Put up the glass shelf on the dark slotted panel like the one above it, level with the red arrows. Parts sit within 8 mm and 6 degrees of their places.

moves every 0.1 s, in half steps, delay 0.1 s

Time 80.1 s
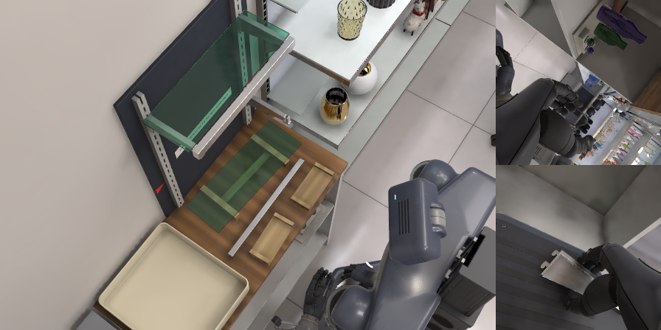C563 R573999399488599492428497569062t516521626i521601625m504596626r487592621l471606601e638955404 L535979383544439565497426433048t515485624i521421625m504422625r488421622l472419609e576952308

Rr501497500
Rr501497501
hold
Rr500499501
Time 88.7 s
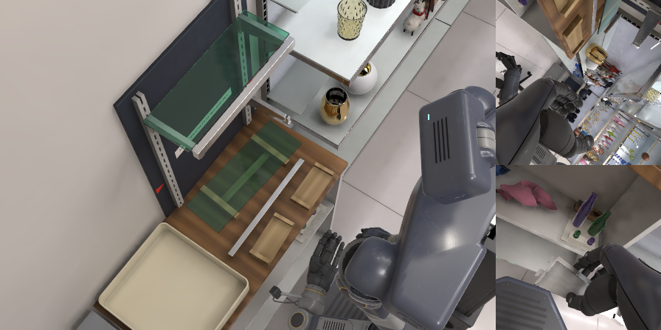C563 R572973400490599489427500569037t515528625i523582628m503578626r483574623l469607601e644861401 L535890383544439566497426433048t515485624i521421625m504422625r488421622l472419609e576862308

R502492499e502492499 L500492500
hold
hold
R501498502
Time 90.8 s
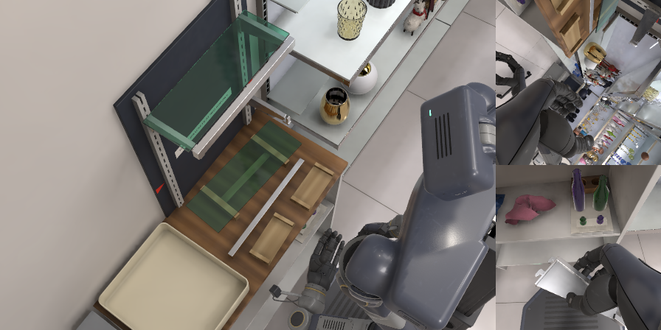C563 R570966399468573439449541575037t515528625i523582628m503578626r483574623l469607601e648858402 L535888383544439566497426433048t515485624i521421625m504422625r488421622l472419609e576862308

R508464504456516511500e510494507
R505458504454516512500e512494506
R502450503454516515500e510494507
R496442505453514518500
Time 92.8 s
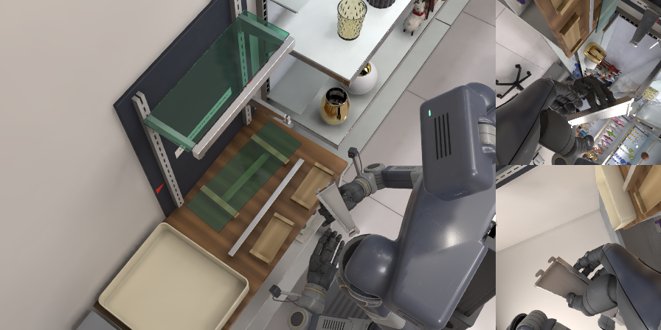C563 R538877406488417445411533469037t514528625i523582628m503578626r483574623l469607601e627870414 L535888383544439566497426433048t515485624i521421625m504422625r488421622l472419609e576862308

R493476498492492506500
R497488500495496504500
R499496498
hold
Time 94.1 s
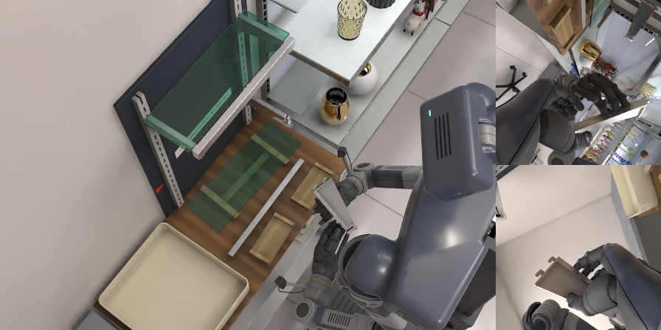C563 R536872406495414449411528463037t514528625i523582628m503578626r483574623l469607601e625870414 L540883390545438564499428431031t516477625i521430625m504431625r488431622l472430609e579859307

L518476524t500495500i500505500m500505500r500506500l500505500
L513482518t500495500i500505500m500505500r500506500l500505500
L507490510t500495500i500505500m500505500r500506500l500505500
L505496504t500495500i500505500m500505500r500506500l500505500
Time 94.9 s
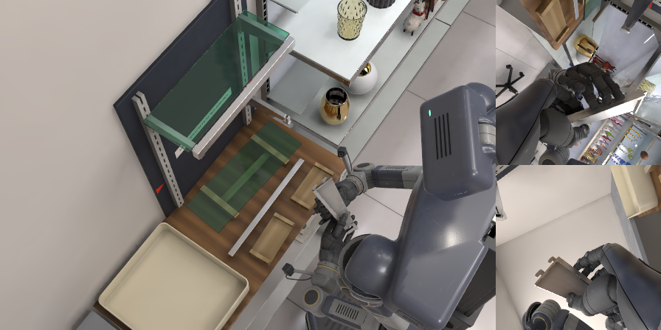C563 R536872406495414449411528463037t514528625i523582628m503578626r483574623l469607601e625870414 L543878395545438565500428431007t515465625i521443626m504443625r488446622l473442609e581858306

Lt500494500i500505500m500505500l500504500
Lt500494498i499503499m500501499l500501500
Lt502484493i499508496m500502498r500502499l501502499
Lt503473487i499513493m500505496r500503499l501503499
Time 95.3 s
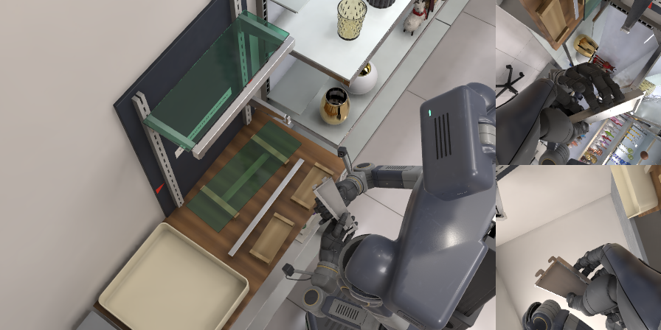C563 R536872406494414449411528463037t514528625i523582628m503578626r483574623l469607601e625870414 L543878395545438565500428431000t515463625i521448626m504447625r488449622l472445610e581858306

Lt503471486i499514493m500506497r501504498
hold
hold
R502498499500498500500t501507498i500497500m500497499r500498500l501501500
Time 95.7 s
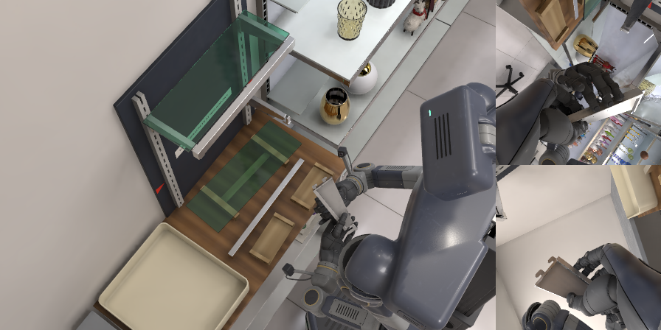C563 R536873406494414449411528463037t514528625i523581628m503578626r483575623l469607601e625870414 L543878395545438565500428431000t515460624i522448625m503448624r488450621l472445609e581858306

Rt501500500i500501500m500499500r500499500l500501500 Lt503473488
Rt500499500i500502500m500502500r500501500 L500500500500502500500
Rt500497500i500500501m500503500r500503500l501499500
Rt500496500i500502501m500504500r499504500l501500500
R502500499t500486500i500510499m500508499r500510499l501500500
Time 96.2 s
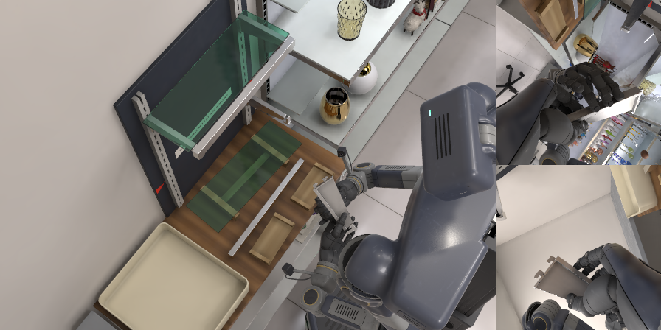C563 R536872406495414449411528463041t514527624i523583629m503581626r483577623l468605602e624871414 L543878395545438564500428431000t516460624i522448625m504449624r488450621l472446609e581858306

R501506502t501468499i499516497m500515499r500517499l502501500
R500514507t502461497i499516496m501520499r501519500l503500500
R501524514t502474498i499514497m501518500r502515500 Lt501475488i498517492m501506497r500501499
R502528516503502500500t500489498i499510497r503510499l502499500
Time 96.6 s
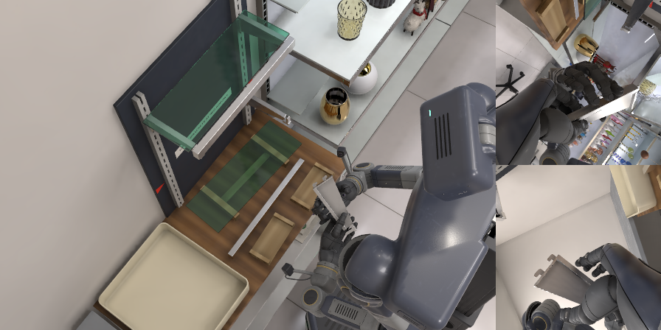C563 R537875407495414449411528463092t515491624i522597627m504600626r484596623l470605602e622871414 L543878395545438564500428431000t516459624i522447625m504449624r488451620l472447609e581858306

R492522513512506499500t499500500m500504500r502506499 L494498499495498504500
R482512509522512499500i500503499r502506499 L484498499490496507500
R468510511536520501500l501499501 L471498502484494512500
R461514515547524499500r501502500 L457500503475492517500i500518492r500500501
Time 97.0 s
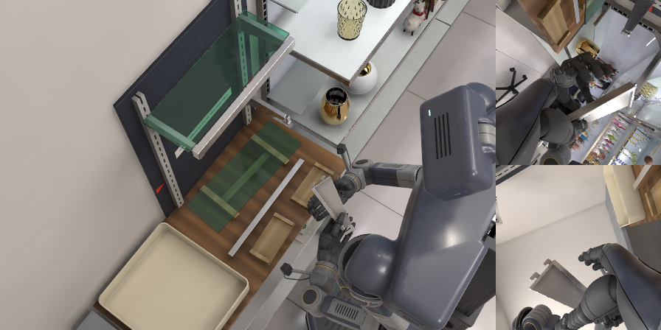C563 R533879409491421439409532472096t515487623i521605624m504607626r487606622l472604602e619872413 L541879395546444569504424435000t515459624i519446625m504449624r488451620l473448609e581858306

R458518524553526497500 L442500503467488523500
R460518530558528497500l500501500 L434498505462486526500
R463516533559528498500t501500500 L431498505459486529500t499475488i494516493r500503499
R467514535557524499500 L429498506456486528500
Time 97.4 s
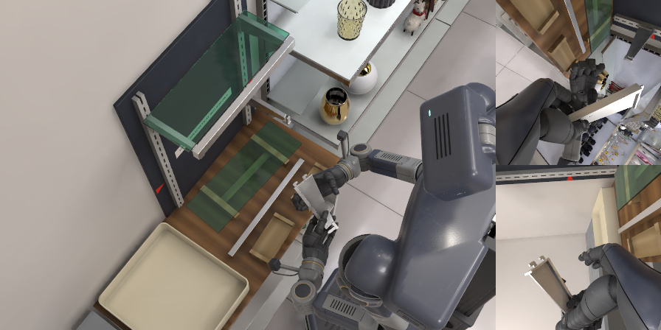C563 R523885414475453415408538507096t515488623i521606624m504607626r487607622l472603603e619872412 L527880397547473584524412458000t518460624i526448625m504449624r488450621l473447609e578860306

R471510537556522501500 L428498507456484528500
R472506536556520501500 L429498509459484529500i498518491
R474502532553516500500 L430498507459484529500
R476498528551514501500e506498505 L432500509457486530500
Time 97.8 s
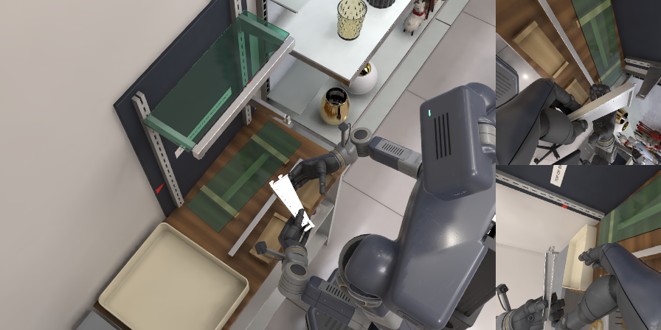C563 R516888422460492409411528536096t515488623i521606624m504607626r487607622l472603603e619872412 L510881399538512592546412492000t516460624i524447625m504449624r488451621l473448609e569866311

R480496523551512501500 L432500509457486530500i495516493
R480496517551508501500 L432500509457484530500
R481496514550506503500 L432500509456484528500
R483496510548506501500 L430500510456484528500t498474488i492515493m501505498l502502499
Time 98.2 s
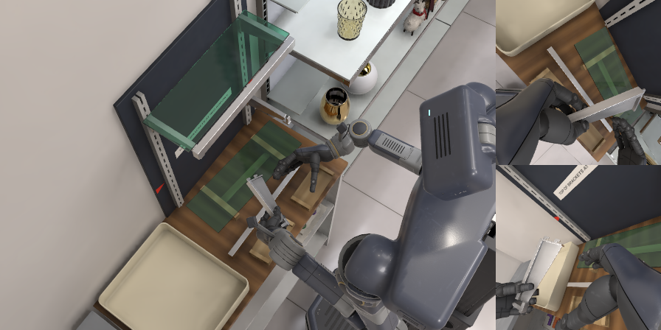C563 R510889428453527416414510551096t515488623i521606624m504607626r487607622l472603603e620871413 L494883401521548585564427525000t517461624i528449625m504449624r488451621l472447609e554872321

R484498509548506501500 L430500510457484530500
R484498509550504503500 L433502511457484530500i492516492l503502499
R486500511550504503500 L433502511456484531500
R487504510551502501500 L431502512456486531500
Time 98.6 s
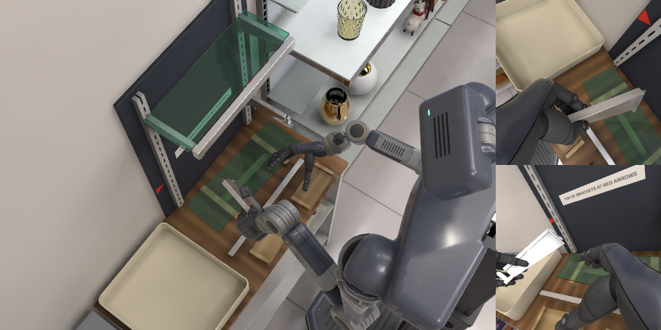C563 R506890432450556434416489554096t515488623i521606624m504607626r487607622l472603603e621871413 L477885404498576565572456553000t514460624i522447625m505448624r488451621l474447609e541873335

R488504511552502503500 L432502513457486530500t503475489i500517492m500506496r500502499l498498500
R490504513552502503500 L435504514461484527500
R491502514552502503500 L444504509465486524500
R491500514552502503500 L456502508470490520500
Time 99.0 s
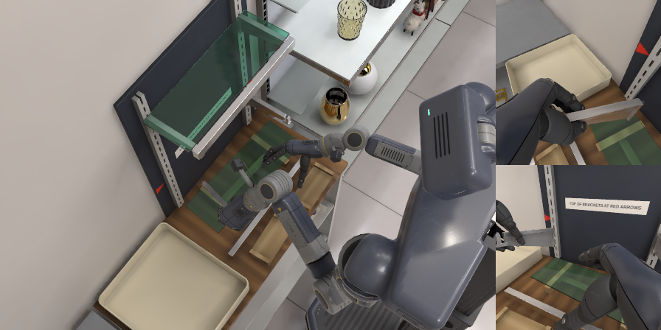C563 R503892436448577462417467546096t515488623i521606624m504607626r487607622l472603603e623871414 L461886406475589537571491570000t513460624i526450625m505447624r487452621l473446609e531870347

R493498510548500504500 L469500506479494516500t504475488i493515492m500508496l502501500
R494496509541500504500 L481498502488496511500
R496494505532500503500 L492498499t505475489
R498494504525500503500 L499498498t507476489i498514493
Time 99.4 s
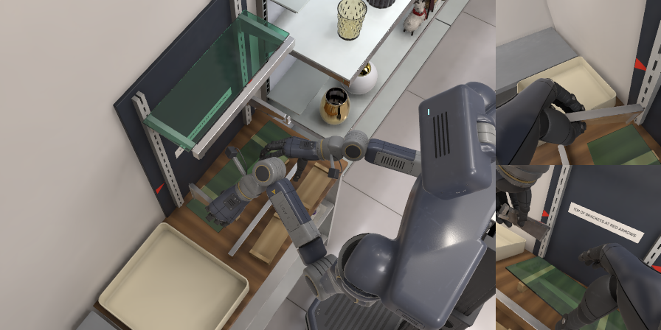C563 R501892440446584490419451531096t515488623i521606624m504607626r487607622l472603603e624870415 L454887407464591522568509573000t512460623i521449625m505447624r487452621l474446609e529869351

R498494504517500502500 L500498497500500500500
R498496501510500500500 Lt508475489i501513494
Li503513495m500509496l498499500
hold
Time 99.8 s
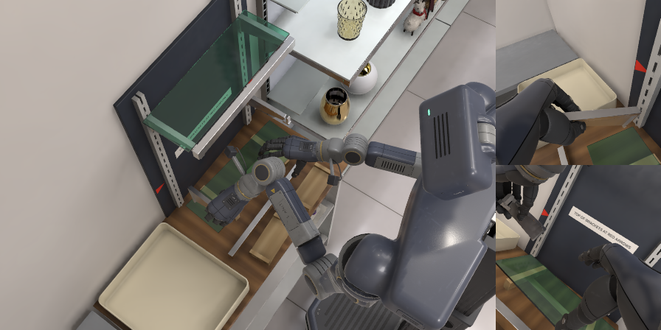C563 R501891441446584500419447525096t515488623i521606624m504607626r487607622l472603603e625870415 L454887407464591522568509573000t512460623i518448625m505447624r488453620l474446609e528869351

hold
Li499515493m499509495
hold
hold
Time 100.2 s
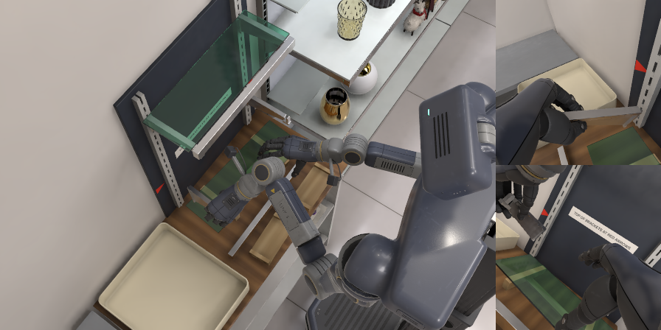C563 R501891441445584500419447526096t515488623i521606624m504607626r487607622l472603603e625870415 L454887407464591522568509573000t513460624i519448625m505447624r488453620l472445609e528869351

R503498498 L503498498
hold
L502498496
hold
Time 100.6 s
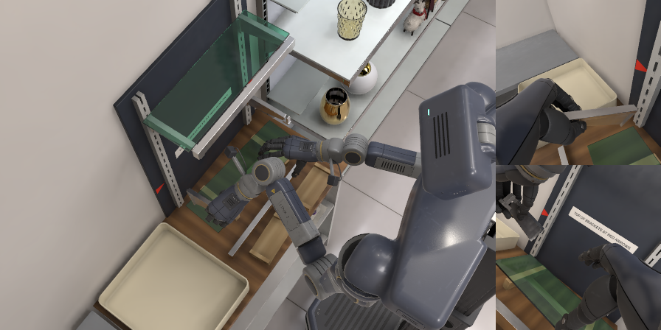C563 R501891441446584500419447526096t515488623i521606624m504607626r487607622l472603603e625870415 L454887406464591522568509573000t513460624i518448625m504447624r488453620l472445609e529869351

hold
L502498499
hold
Lt508476489i502515493l501500500
hold
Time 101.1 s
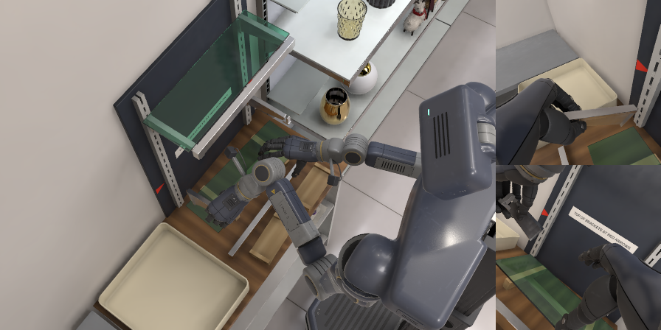C563 R501891441446584500419447526096t515488623i521606624m504607626r487607622l472603603e625870415 L454887406464591522568509573000t514460624i521448625m504447624r488453620l472445609e529869351

hold
Lt503475488i494514493
Li493514493m501510495
Li493515492
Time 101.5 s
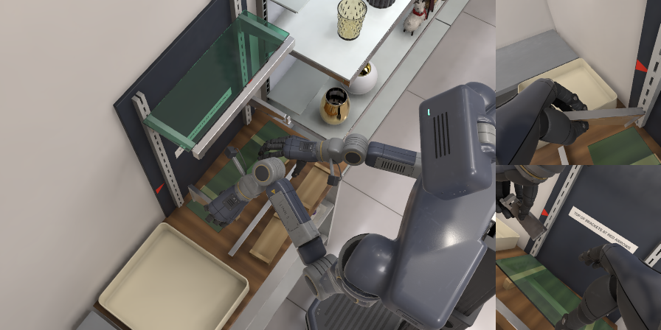C563 R501891441446584500419447526096t515488623i521606624m504607626r487607622l472603603e625870415 L454887406464591522568509573000t516460624i524449625m504447624r488453620l473445609e529869351

hold
hold
hold
hold
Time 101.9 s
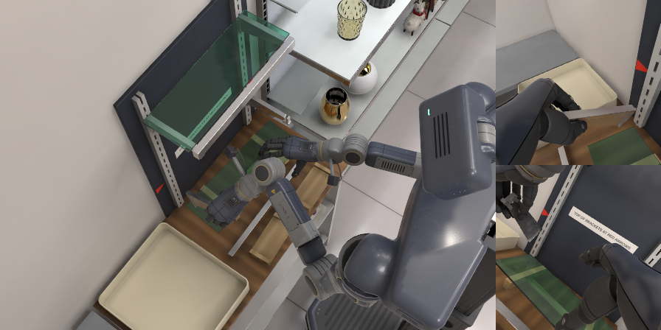C563 R501891441446584500419447526096t515488623i521606624m504607626r487607622l472603603e625870415 L454887406464591522568509573000t514460624i518448625m504448624r488453620l473445609e529869351

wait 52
L502498499502498503500
L502498499505498504500
L502500499509498508500
L502500499511498512500
L502500499512498513500
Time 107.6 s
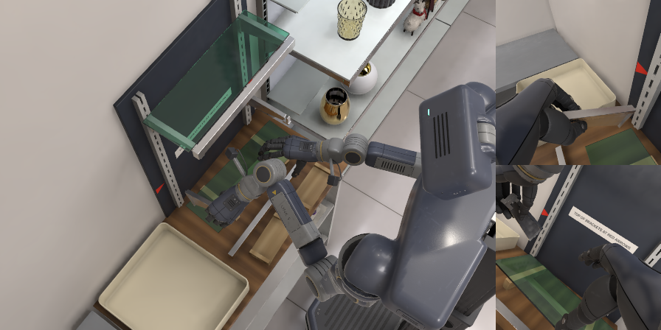C563 R501891441446584500419447526096t515488623i521606624m504607626r487607622l472603603e625870415 L454887406460588526566508575000t514460624i518448625m504448624r488453620l473445609e530870349

L500500497514496515500
L500502497515496516500
L500500500515498516500
L500500500514498515500
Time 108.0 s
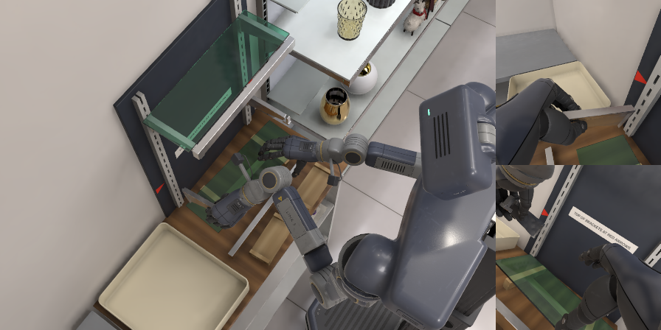C563 R501891441446584500419447526096t515488623i521606624m504607626r487607622l472603603e625870415 L453887407451581533564508577000t514460624i518448625m504448624r488453620l473445609e533871345

L502500499514496515500
L502502499514496515500
L500502500514496515500
L499502498514496515500
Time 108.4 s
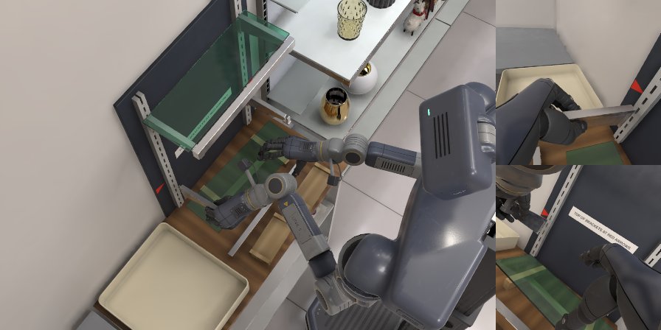C563 R501891441446584500419447526096t515488623i521606624m504607626r487607622l472603603e625870415 L453887407440570540561506579000t514460624i518448625m504448624r488453620l473445609e536872341

L500500500512498513500
L502500499509498508500
L502500499506500505500
L502498499
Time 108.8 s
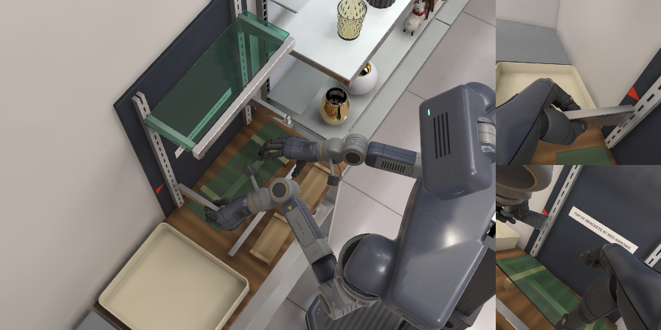C563 R501891441446584500419447526096t515488623i521606624m504607626r487607622l472603603e625870415 L452887407434561544559505581000t514460624i518448625m504448624r488453620l473445609e537872339

L502498499501500502500
hold
hold
hold
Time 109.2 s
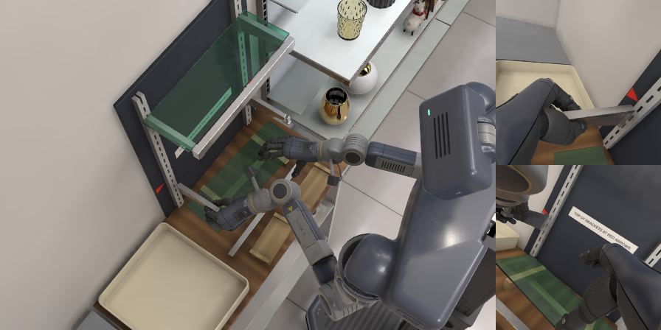C563 R501891441446584500419447526096t515488623i521606624m504607626r487607622l472603603e625870415 L452887408434560545559504581000t514460624i518448625m504448624r488453620l473445609e537872339

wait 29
L499498498
L497496500500500503500
L497496502
L497498502500500503500
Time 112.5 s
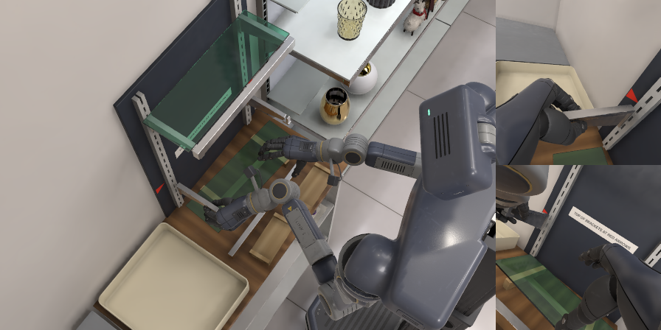C563 R501891441446584500419447526096t515488623i521606624m504607626r487607622l472603603e625870415 L451887408433560545559505581000t514460624i518448625m504448624r488453620l473445609e537872339

L497498502
L498496504
L496496505
L496498505
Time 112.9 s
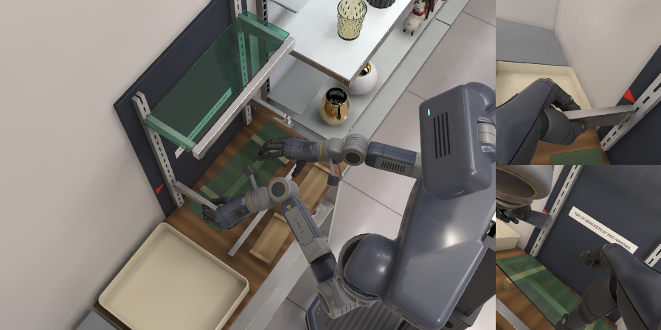C563 R501891441446584500419447526096t515488623i521606624m504607626r487607622l472603603e625870415 L450887409433559545559506581000t514460624i518448625m504448624r488453620l473445609e536872340

L498500504
hold
L499498498
L498496497
